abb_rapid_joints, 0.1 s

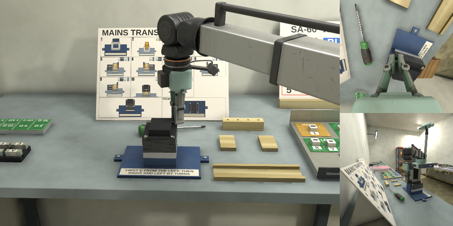R joints 46 92 169 169 0 -92 113, 602 -576 103, 0 0 -100, -36 93 0, 8. Torso joints 608. Base. Camera 566 285 505, 6 -91 -41, -100 -6 -2
MoveAbsJ [46.3,92.3,169.0,169.0,0.2,-92.3,112.6], vmax, fine, tool0;
g_MoveTo 7.6;
Set_torso [608.1];
Set_base [0.0,0.0,0.0];

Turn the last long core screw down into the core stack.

MoveAbsJ [46.2,92.3,168.1,168.1,0.1,-92.2,127.2], vmax, fine, tool0;
g_MoveTo 22.6;
